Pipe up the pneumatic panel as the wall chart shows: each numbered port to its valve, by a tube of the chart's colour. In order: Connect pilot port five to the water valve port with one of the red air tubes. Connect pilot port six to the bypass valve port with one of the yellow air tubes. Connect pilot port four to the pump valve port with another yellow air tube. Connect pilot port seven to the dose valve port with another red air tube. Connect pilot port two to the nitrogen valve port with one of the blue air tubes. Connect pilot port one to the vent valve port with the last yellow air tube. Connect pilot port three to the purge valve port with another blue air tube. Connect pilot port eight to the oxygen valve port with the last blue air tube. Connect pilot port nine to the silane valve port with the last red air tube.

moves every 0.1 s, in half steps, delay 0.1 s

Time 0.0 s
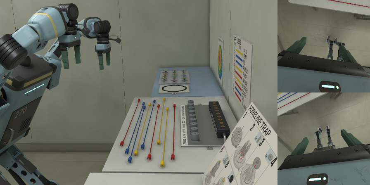C515 R426555586500600500478500402110e385531528 L448578690499600500479500402110e395533745

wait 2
R500502500 L500502500
Re501494496 Le501492502
Re500488494 Le501486502
Re498484492 Le501482504
R500504500e500484492 L500504500e503480503
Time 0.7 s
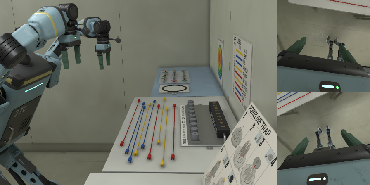C515 R426555586501600500478500402110e385530527 L448578690500600500479500402110e395531746

R500502500e500480492 Le503476503
Re497478490 Le503474503
Re497476490 Le502470501
R500502500e498474492 L500502500e502466501
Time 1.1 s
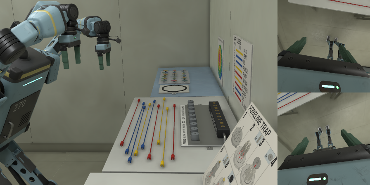C515 R426555586500600500478500402110e385525525 L448579690499600500479500402110e395526746

Re498472492 Le504464501
Re496470493 Le504462499
R500502500e494470495 Le503462497
Re494472495 Le505462496
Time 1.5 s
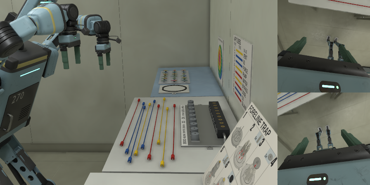C515 R427555586500600500478500402110e384519524 L448579690499600500479500402110e396518747

Re493468498 Le505458494
Re490466501 Le504458493
Re490470501 Le503462491
R498502501e490474503 Le502466491
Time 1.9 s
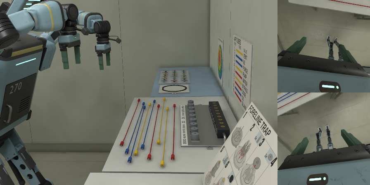C515 R427555586500600500478500403110e383512523 L448579690499600500479500402110e397509745

Re491476505 Le502470491
R498498501e491480505 L500498500e500476492
Re491482505 Le500480494
R500498500 L498498501
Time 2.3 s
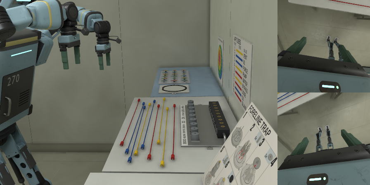C515 R426555586500600500478500402110e380506524 L448579690499600500480500402110e397502743

hold
hold
hold
hold
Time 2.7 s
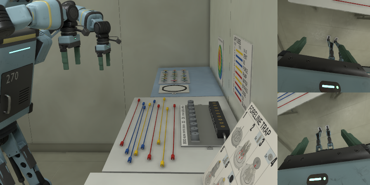C515 R427556586500600500478500403110e380506525 L448579690499600500480500402110e397501743

hold
hold
hold
B504501501
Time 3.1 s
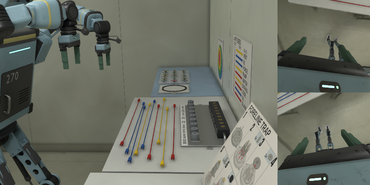C515 R426555586500600500478500403110e380505525 L448579690499600500480500402110e397501743

B512504502
B522506503
B532509505
B541512507
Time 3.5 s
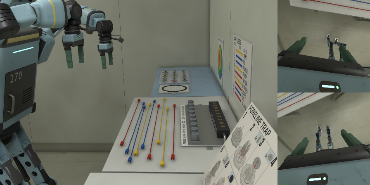C515 R431555587501600500478500402110e385505525 L452578691500600500480500402110e401501744

B548514508
R502500501 B553515508
B558516509
B562518510
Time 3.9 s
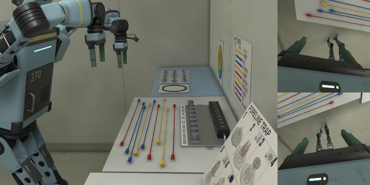C515 R457555591501600500481500402110e409505528 L476578696500600500483500402110e420501747

B564519510
B565519510
B564518510
B562518510
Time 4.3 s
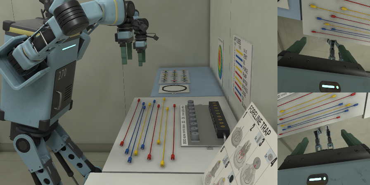C515 R484555596500600500484500401110e441505532 L500579702499600500485500401110e445501752

B558517510
B553515509
B547514508
B540512506
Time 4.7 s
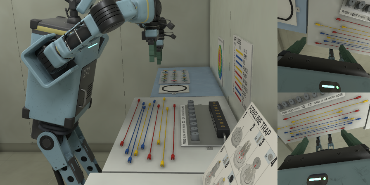C515 R513555603500600500487500401110e471505538 L525579709499600500488500401110e469501757

B533509505
B524506504
B514504502
hold
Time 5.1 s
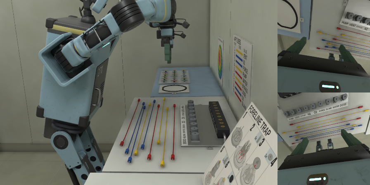C515 R530555607500600500488500401110e488505541 L540579713499600500490500400110e482501760

hold
hold
hold
hold
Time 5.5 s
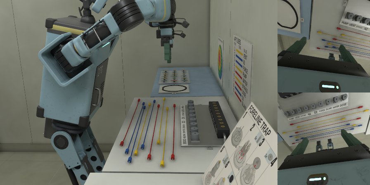C515 R529555607501600500488500401110e489505541 L539578713500600500490500401110e483501760

hold
hold
hold
hold
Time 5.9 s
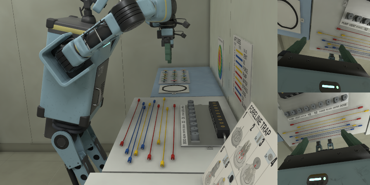C515 R529555607500600500488500401110e490505541 L540579713499600500490500401110e483501760

hold
R503504503507506504460 L491494517505488503460
R502508508517514509460 L477484540512474505460
R505510511528526517460 L463472563519458507460
